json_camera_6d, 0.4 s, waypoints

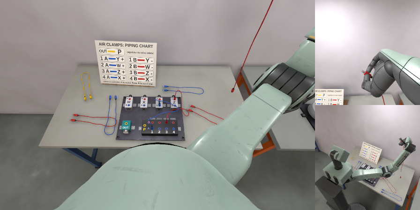R 327 -407 381, -61 5 79, 31 -90 30, 0, tips 23 41 129, 25 68 131, 8 54 75, -14 52 67. Base. Head 0 56. Camera 810, 0 -56 -83
{"arm": {"position": [0.327, -0.407, 0.381], "rotation": [-0.727, -0.432, -0.534, 0.313, -0.900, 0.302], "gripper": 0.000, "thumb": [0.023, 0.041, 0.129], "index": [0.025, 0.068, 0.131], "middle": [0.008, 0.054, 0.075], "ring": [-0.014, 0.052, 0.067]}, "base": [0.000, 0.000, 0.000], "head": [0.001, 0.977]}

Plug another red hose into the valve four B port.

{"arm": {"position": [0.327, -0.420, 0.362], "rotation": [-0.727, -0.433, -0.534, 0.317, -0.900, 0.299], "gripper": 0.000, "thumb": [0.024, 0.047, 0.126], "index": [0.025, 0.063, 0.128], "middle": [0.008, 0.054, 0.075], "ring": [-0.013, 0.052, 0.067]}, "base": [0.000, 0.000, 0.000], "head": [0.001, 0.977]}
